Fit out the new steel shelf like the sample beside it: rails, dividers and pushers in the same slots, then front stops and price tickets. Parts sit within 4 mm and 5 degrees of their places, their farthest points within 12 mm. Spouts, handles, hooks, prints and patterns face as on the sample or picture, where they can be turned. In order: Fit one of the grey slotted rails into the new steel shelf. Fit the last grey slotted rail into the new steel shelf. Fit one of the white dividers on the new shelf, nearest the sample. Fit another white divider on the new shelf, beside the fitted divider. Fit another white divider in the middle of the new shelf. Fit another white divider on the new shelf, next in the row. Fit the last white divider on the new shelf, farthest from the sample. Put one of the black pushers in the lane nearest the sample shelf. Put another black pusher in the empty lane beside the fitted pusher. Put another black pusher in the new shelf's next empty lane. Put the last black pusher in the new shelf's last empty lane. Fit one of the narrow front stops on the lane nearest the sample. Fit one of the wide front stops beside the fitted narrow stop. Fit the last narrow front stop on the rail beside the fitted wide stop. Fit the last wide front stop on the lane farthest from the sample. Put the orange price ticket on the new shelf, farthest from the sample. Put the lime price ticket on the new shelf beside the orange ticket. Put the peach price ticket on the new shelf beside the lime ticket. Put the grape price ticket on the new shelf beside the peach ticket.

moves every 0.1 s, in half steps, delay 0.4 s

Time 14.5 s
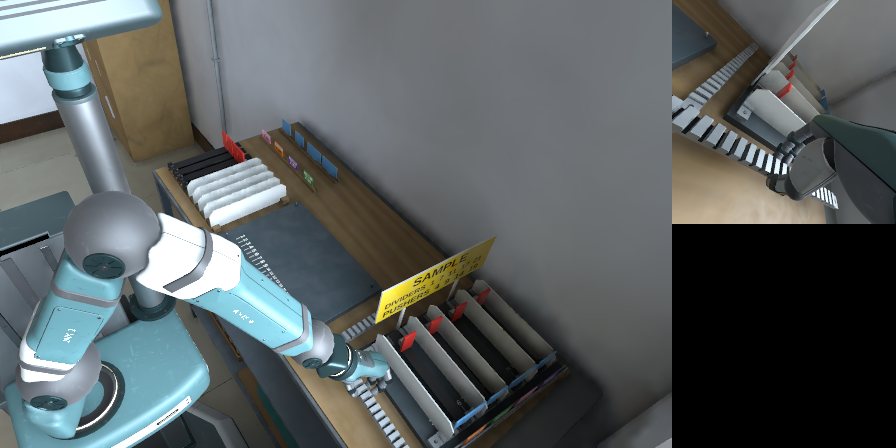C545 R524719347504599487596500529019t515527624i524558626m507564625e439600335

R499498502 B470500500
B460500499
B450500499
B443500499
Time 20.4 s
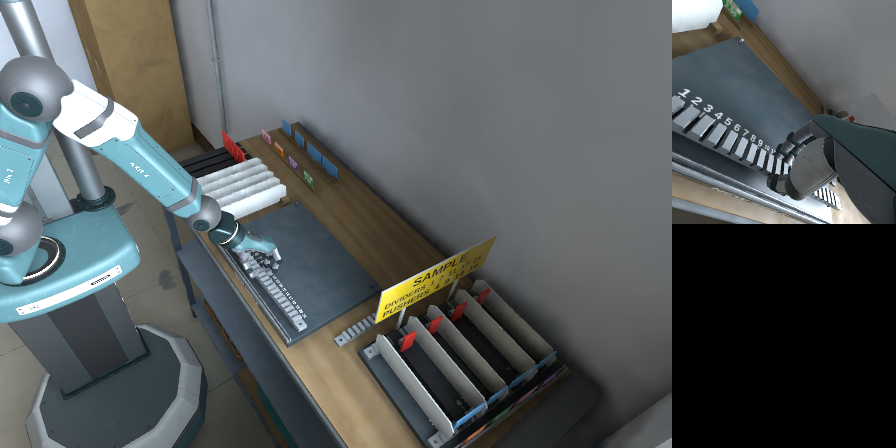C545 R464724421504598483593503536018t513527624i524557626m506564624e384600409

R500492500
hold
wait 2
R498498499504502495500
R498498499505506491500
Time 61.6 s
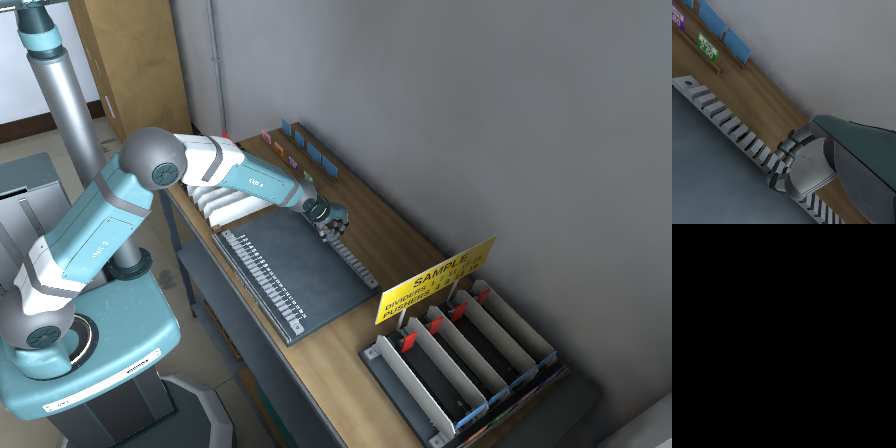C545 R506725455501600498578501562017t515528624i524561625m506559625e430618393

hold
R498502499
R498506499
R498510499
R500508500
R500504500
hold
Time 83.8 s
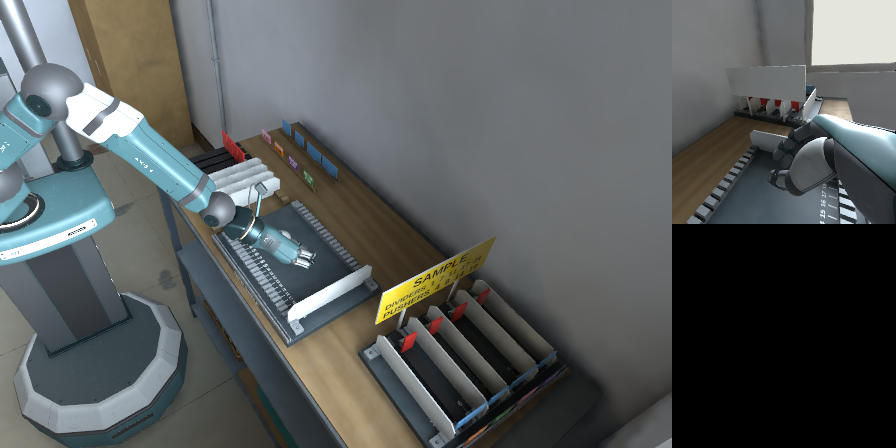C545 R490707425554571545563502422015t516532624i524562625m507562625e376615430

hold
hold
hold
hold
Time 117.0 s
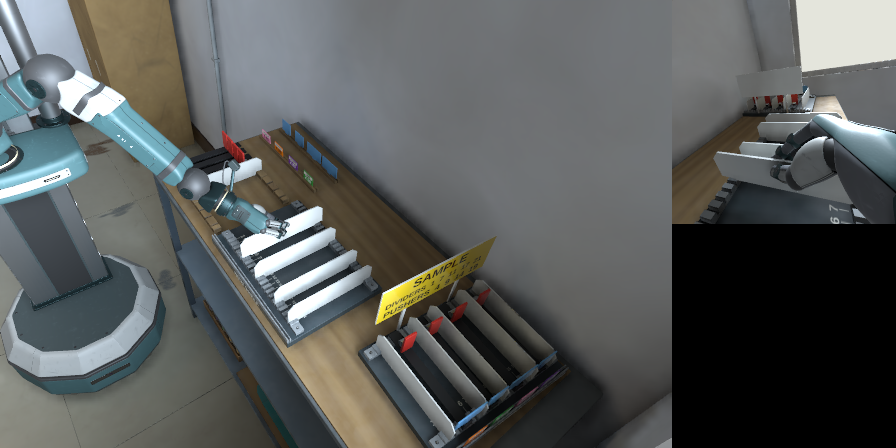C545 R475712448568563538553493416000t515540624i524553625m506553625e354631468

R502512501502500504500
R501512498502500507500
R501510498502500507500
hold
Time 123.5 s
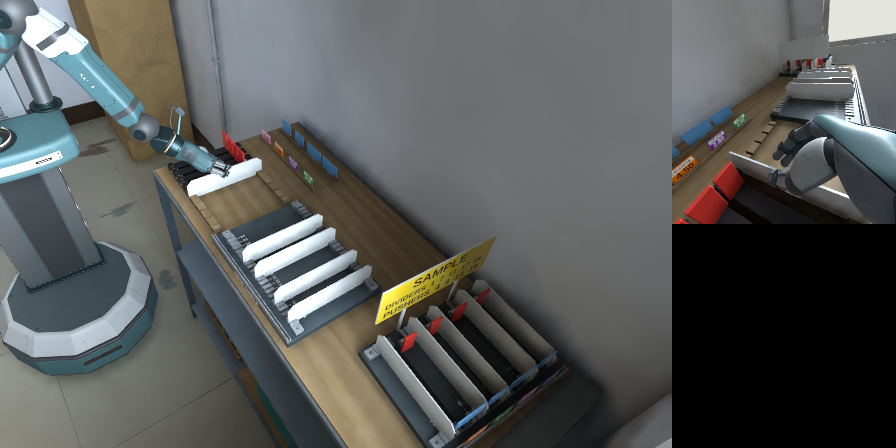C545 R426719511549568554567510427015t515532624i524561626m506562625e328613502

hold
Rt500505500i500494500m500495500
hold
Rt500505500i500493500m500495500
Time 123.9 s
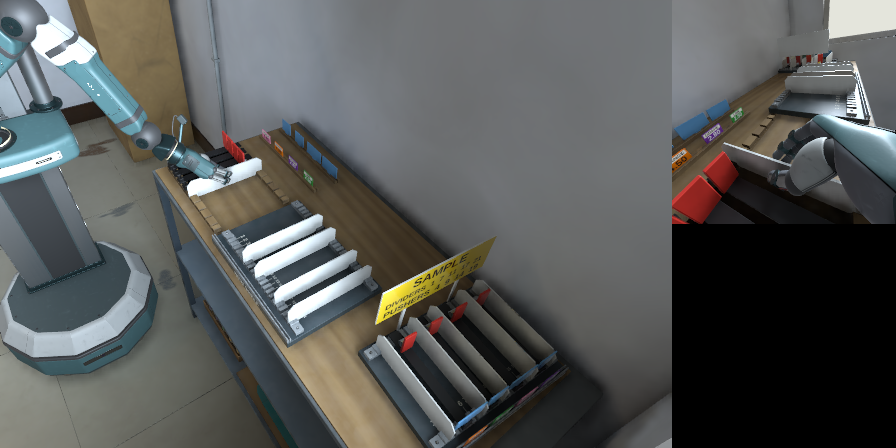C545 R426722510549568554567510427015t515532624i524561626m506562625e329614502

Rt500505500i500493500m500495500
Rt500504500m500495500
Rt500499500i500497499m500494500
Rt500506498i499495498m500498499
Rt501513495i498494497m499497497
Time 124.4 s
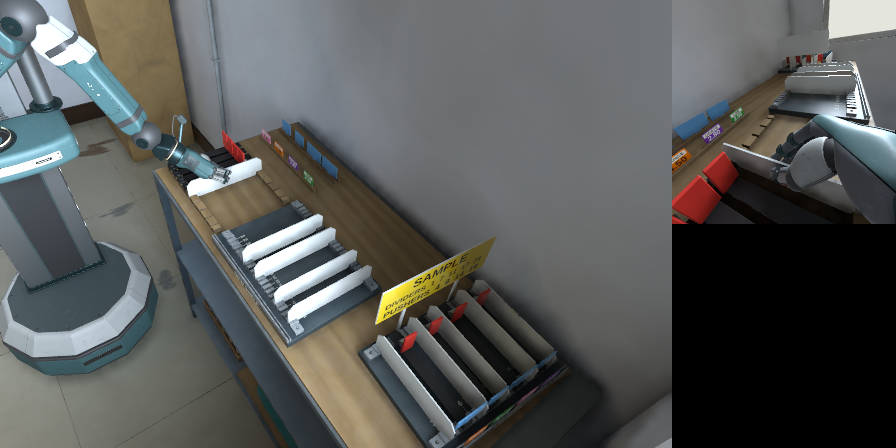C545 R426722510549568554567510427004t515537624i524555626m506557625e329614502

Rt502519493i498492497m499496496
hold
R500500500t502516494m500495497
Ri497491496
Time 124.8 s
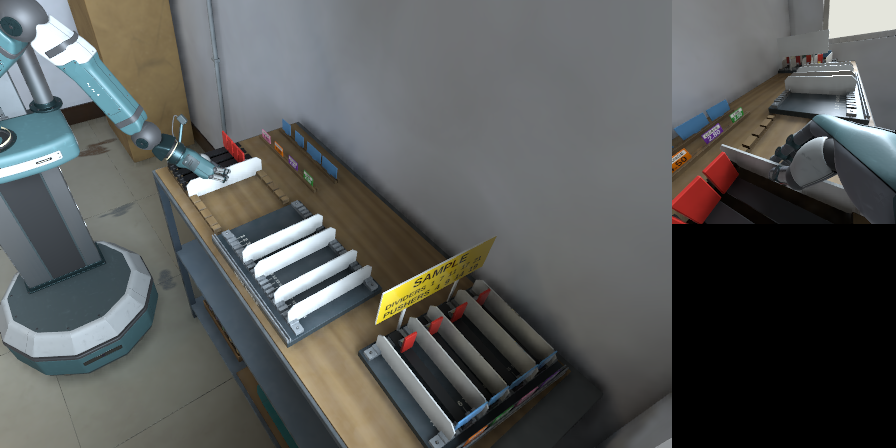C545 R426722510549568554567510427000t515537625i524551626m507553626e329614502

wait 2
R503466497
R509436489497500500500
R527436463496504499500
R550456435495508496500
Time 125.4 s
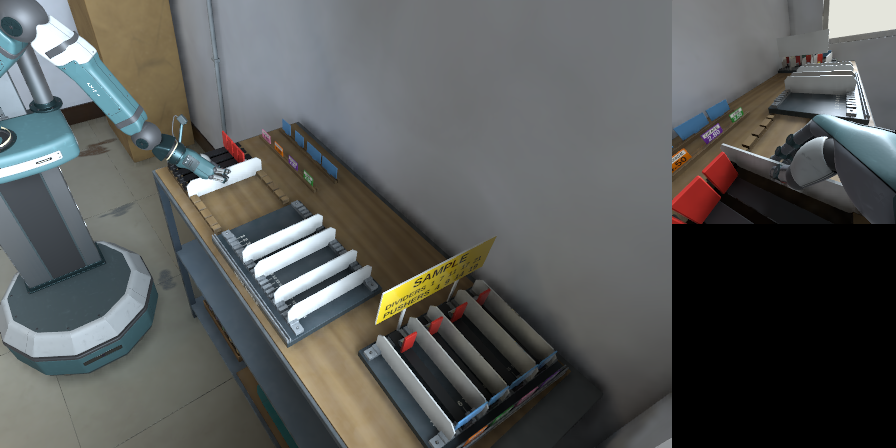C545 R426722510549568554567510427000t515539624i524552626m507553624e329614502

R567480418495510493500
R570494410495512493500
R570500407495512493500
R571502406495512493500
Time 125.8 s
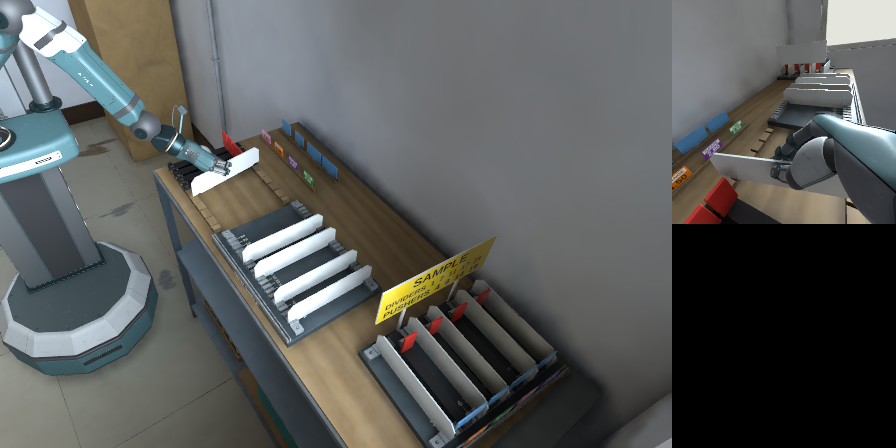C545 R430712505551569552566508425000t515540624i524552625m507554625e324610501

R571504406496512492500
R568502406496512492500
R561502415496510492500
R548502431497508495500
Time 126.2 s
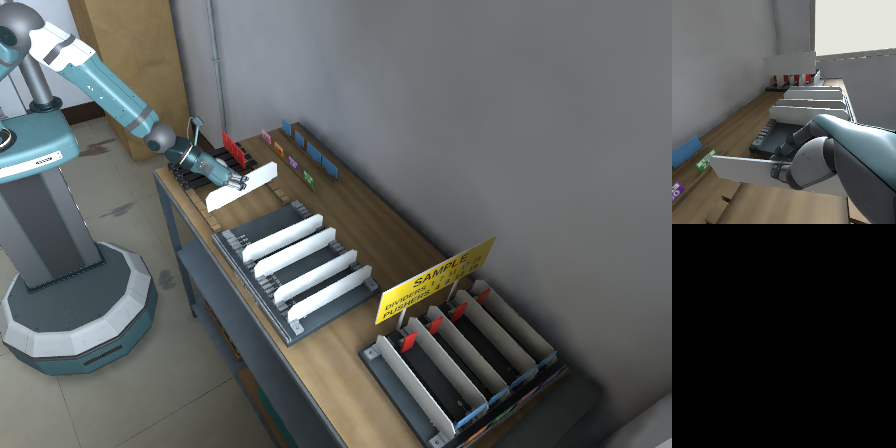C545 R445710487557568546560503420000t514540624i524551625m507554625e330616495

R527502457
hold
hold
hold
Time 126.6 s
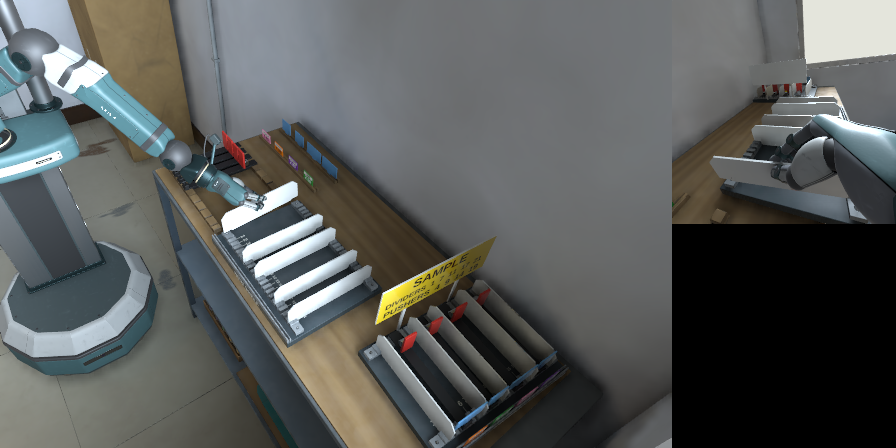C545 R459711469563566540554499416000t514540624i524551625m507554625e338626488

R500500497
hold
hold
Rt504515494m499493497
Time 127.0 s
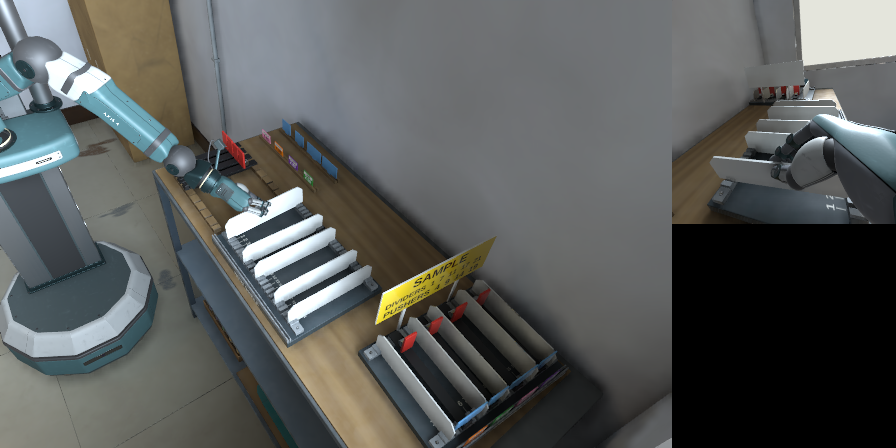C545 R461711466564566539553498415000t514540624i524551625m507554625e340629486

hold
hold
R503504497511506506500
R507508495520510511500
R505508497515508507500
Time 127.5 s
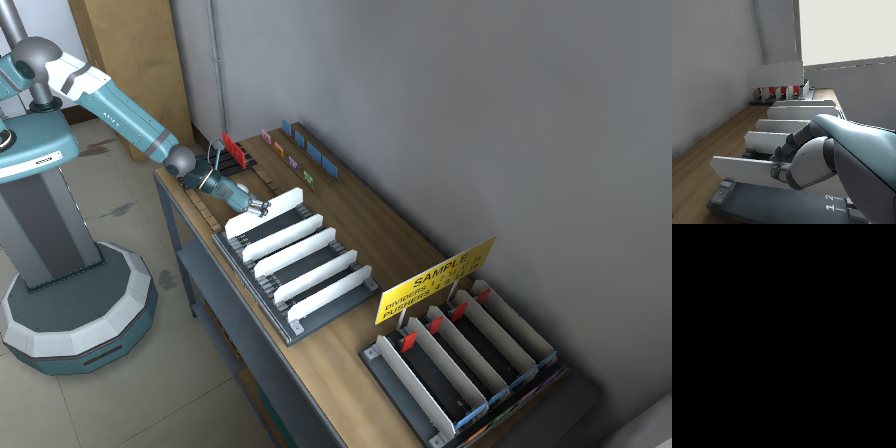C545 R461711466564566539553498415000t514540624i524551625m507554625e340629486

R501508498506504502500
R498508499
R500510500
R500512500501500506500
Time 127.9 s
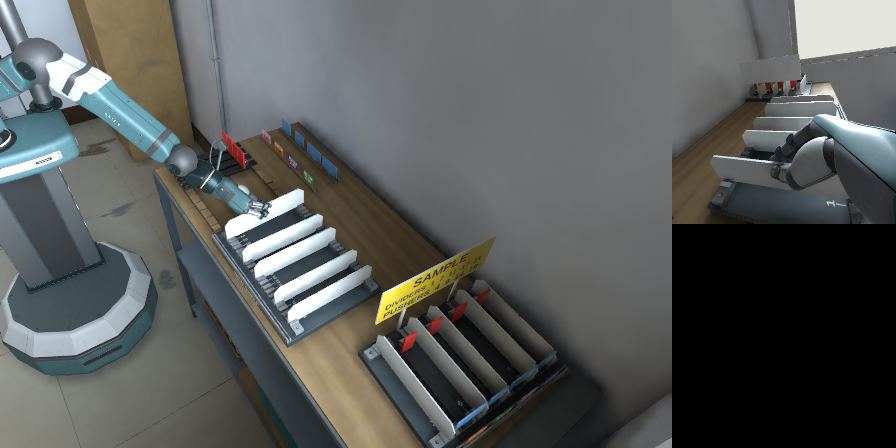C545 R462712465563566541549507413000t515540624i524552625m506554625e340631485

R500512500501500508500
R500510500
R500508500500500503500
hold
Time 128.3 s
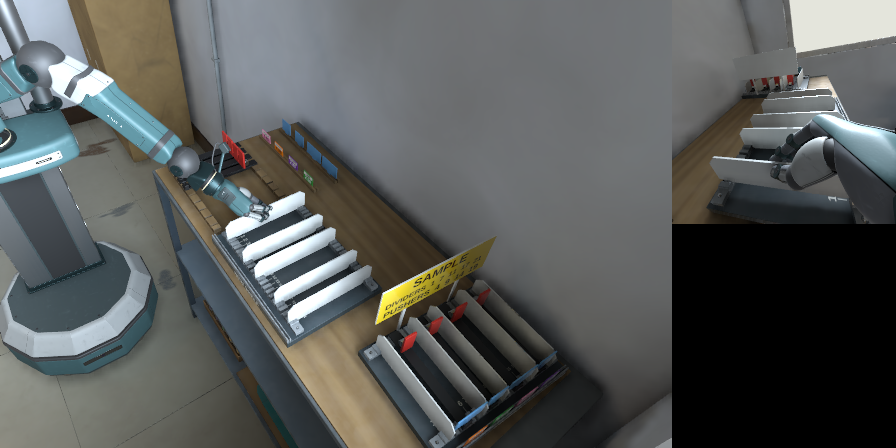C545 R462714465563566541548509413000t515540624i524552625m506554625e341632485

hold
R499512502t504518493i497490496m499492496
R499518504t505524490i496487495m499489495
R499524504t505524489m499489494
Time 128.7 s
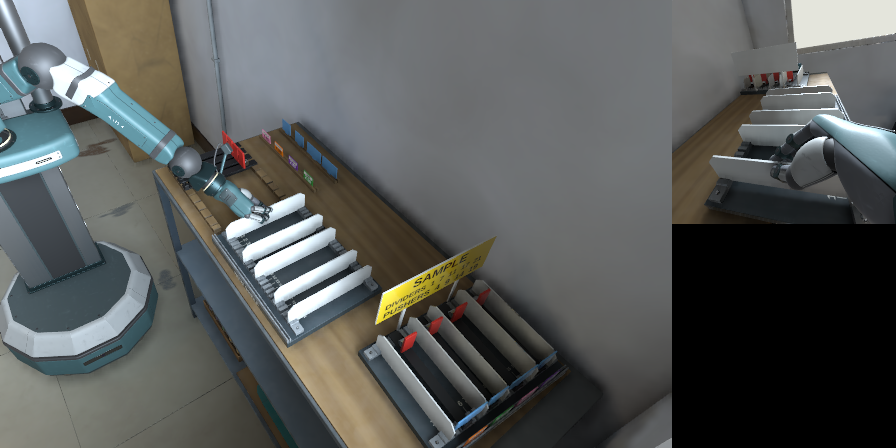C545 R462715465561567542548511413000t515540624i524551625m506554625e341633485

R497522503i496486494
R499518502
Rt504524489
hold
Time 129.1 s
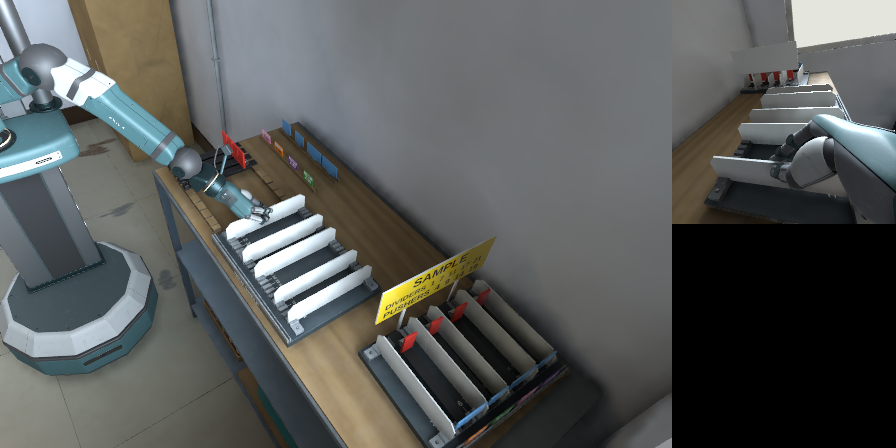C545 R462716465561567542548510413000t515540624i524551626m507554625e342633485

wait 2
R500512503t501513495i496493497m499494497
R500508503t500499500i500499500m500499500
R500504500t500498500i500502500m500502500
R500494500t500496500i502506501m500504500
R500462500t500494500i500511500m500507500
R498430506499498502500t499493500i500510499m500506500
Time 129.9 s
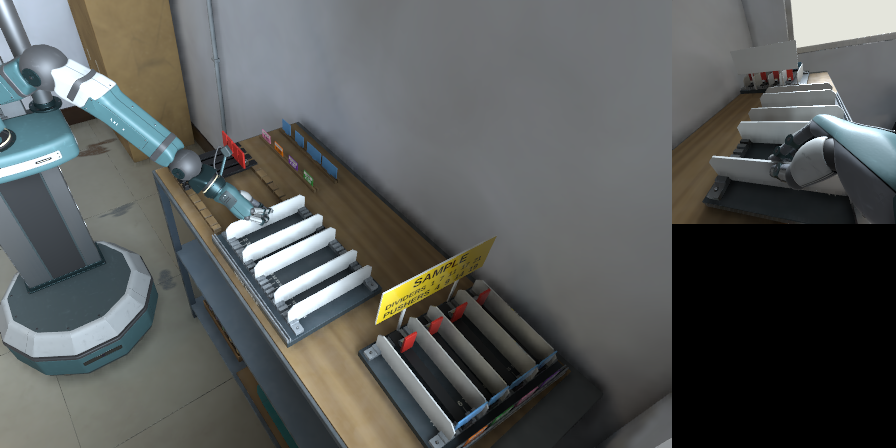C545 R462717465561567542548510413000t516540624i526551626m507554625e342634485

R481434533492490504500t499497500i498505499
R466456565485478506500i497502499
R455480584480472509500i498500500
R451490592480470509500
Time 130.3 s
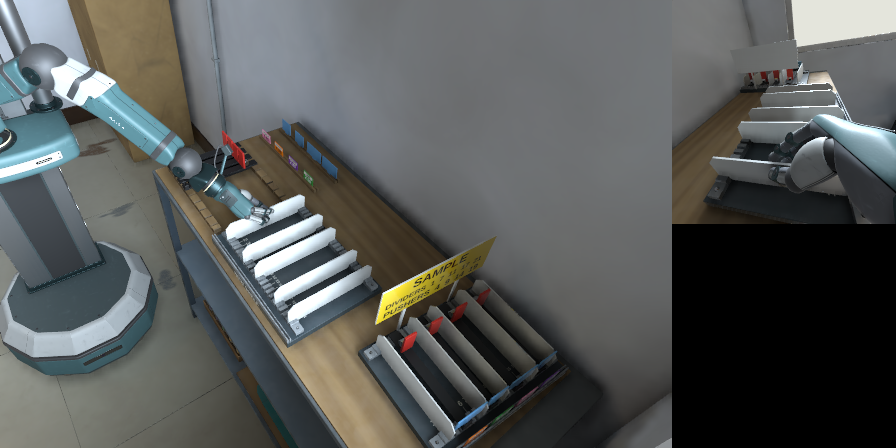C545 R462712466561568542548511413010t516534624i527559626m507560625e340630486

R452496595480468509500
R450496596480468509500i499500500
R450496596480468509500
R450496596481468508500
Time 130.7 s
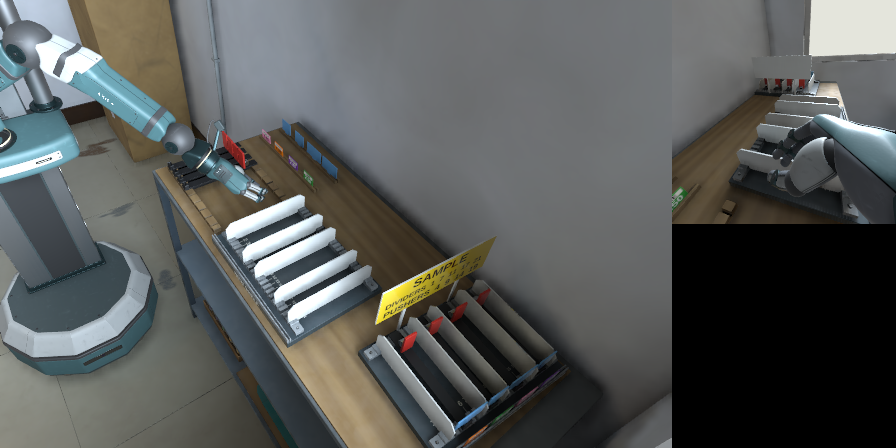C545 R456704476552574543558505419015t515532624i524562625m507562625e335621490

R450498596481466508500
R449498598481466508500
R449498598482466506500
R449496598483466505500
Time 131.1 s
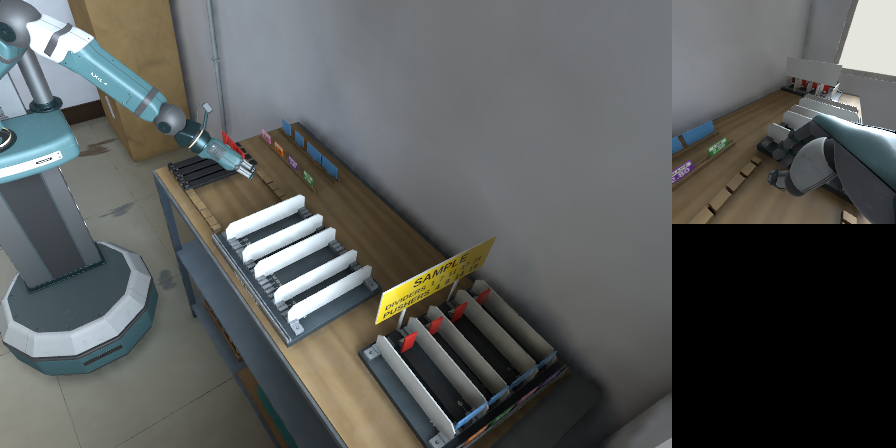C545 R443704498536584541577498436015t515532624i524562625m507562625e327612499

R450496596483466505500
R450498596483466505500
R449498598483466505500
R449498598485466503500
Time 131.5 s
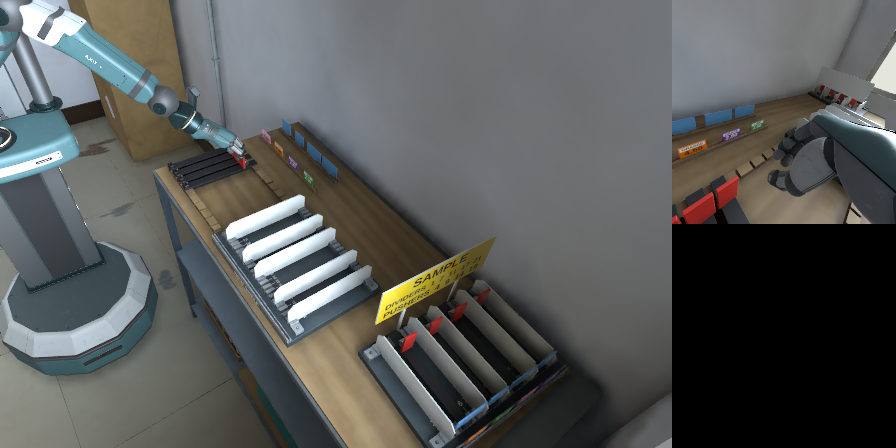C545 R434704514524590536589494455015t515532624i523562625m507562625e322608504

R449498598485466503500
R449498598485464503500
R446498598485464503500
R446498598486464501500
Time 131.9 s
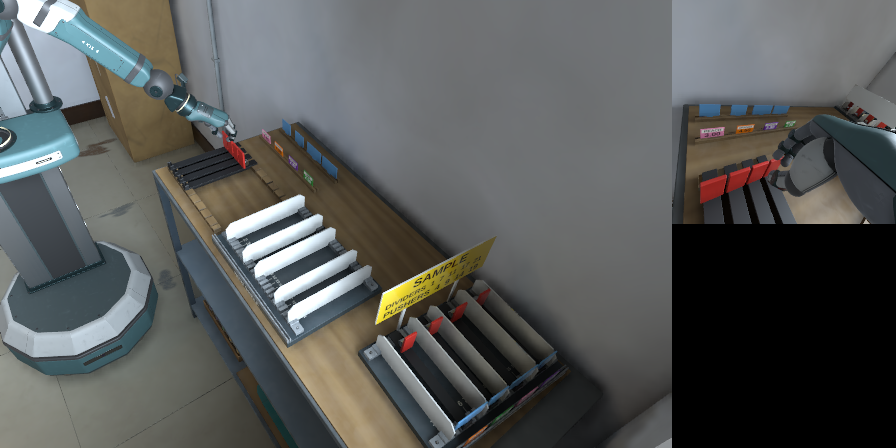C545 R423704534514595530597493479015t515532624i523562625m507562625e317605510

R446498598486464501500
R447498596487466500500
R447498596487466500500
R446498595487464500500
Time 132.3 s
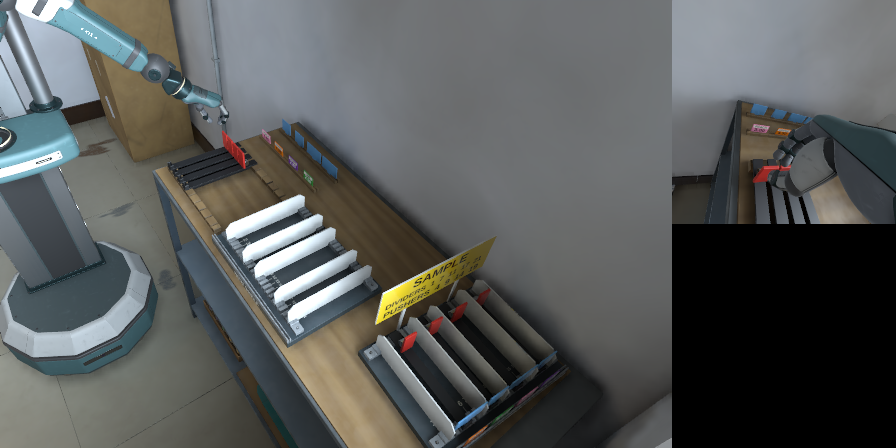C545 R411703555505598520599494508015t515532624i523562625m507562625e312603517

R445500597487464500500
R446498595488464498500
R451498586488468498500
R456498573490474500500
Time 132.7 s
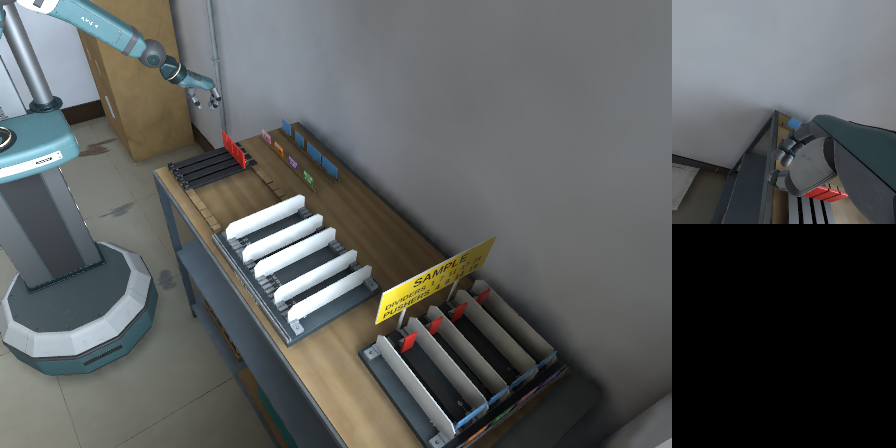C545 R402703572501599512595495531015t515532624i523562625m507562625e310602522

R473500545494484501500
R488500518
hold
hold
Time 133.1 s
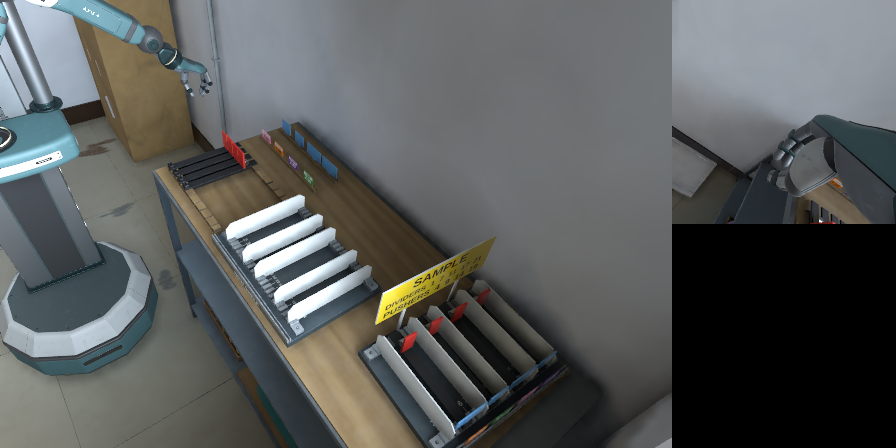C545 R390703592500600501583499556015t515532624i523562625m507562625e307604529

hold
hold
hold
B503500500
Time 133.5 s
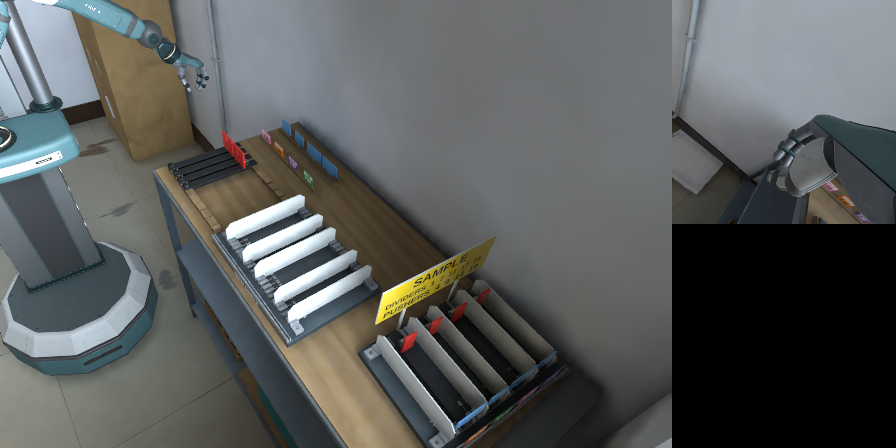C545 R388703595500600500580500560015t515532624i523562625m507562625e307604530

B510500500
R501500498 B521500500
B533500500
B543500500
B552500500
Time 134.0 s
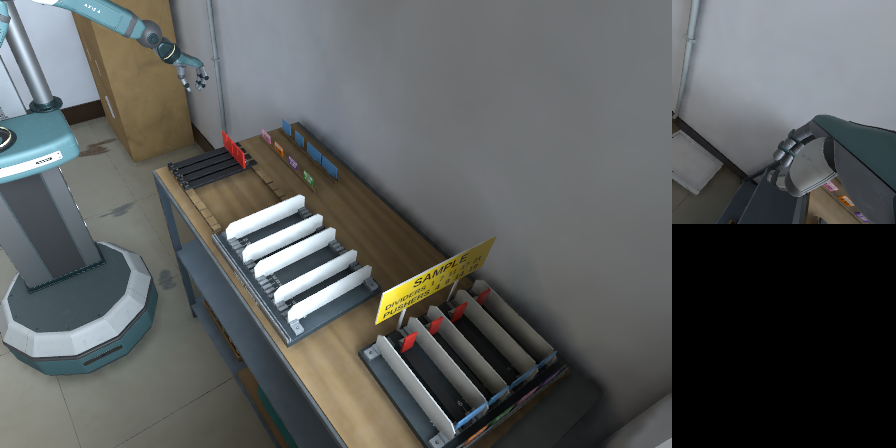C545 R388703595500600500580500560015t515532624i523562625m507562625e307604530

B559500501
B565500501
B568500501
B570500500
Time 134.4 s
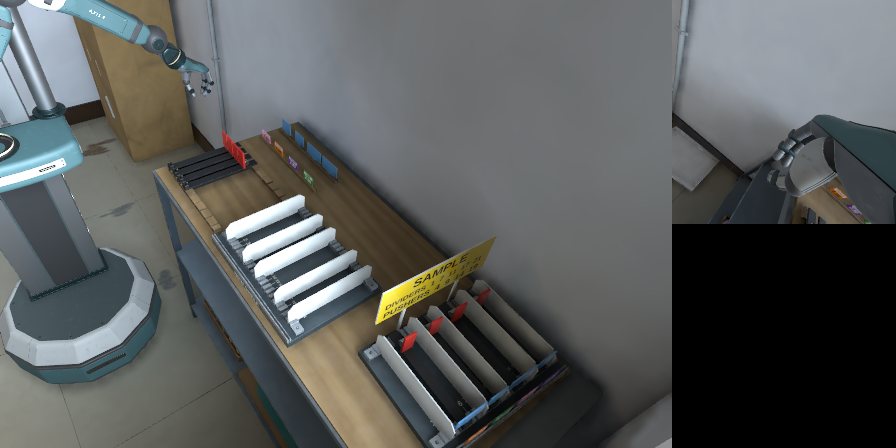C545 R395703585500600500580500560015t515532624i523562625m507562625e314604520

B569500500
B566500500
B562500500
B556500500
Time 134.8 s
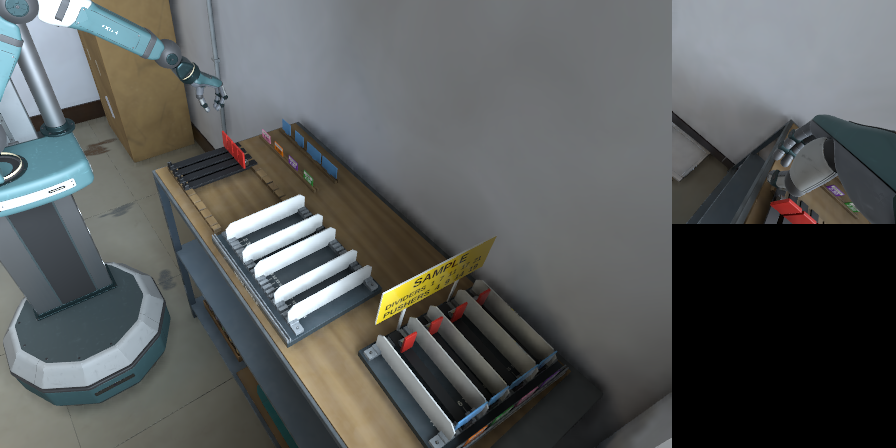C545 R411703564500600500580500560015t515532624i523562625m507562625e330604499

B547500501
B538500501
B527500500
B516500500
